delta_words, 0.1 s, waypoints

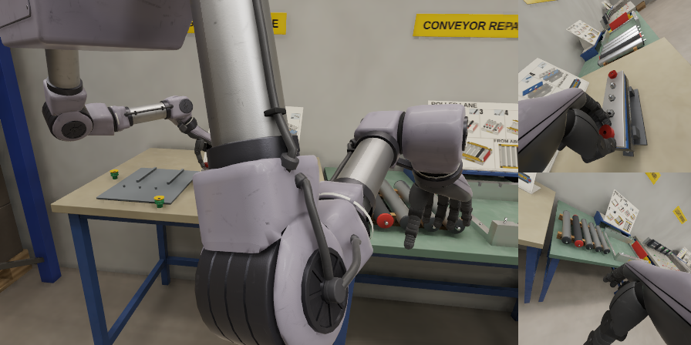R 300 278 495, 0 100 0, 71 0 71, 96, tips 15 -12 123, 26 105 124, 5 106 125, -16 106 122, -40 102 103. L -173 341 1051, -1 100 0, -92 -1 -38, 19, tips 16 -29 124, 22 -63 125, 5 -64 125, -12 -43 56, -28 -40 50. Base. Camera 444, 1 33 94, 100 -2 0

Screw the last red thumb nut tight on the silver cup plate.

R right 0 tipaway 0t500500500i500500500m500500500r500500500l500500500 L left 1 cw 53 close 15t500481494i499510497m500510496r500500500l500501500 B500500500
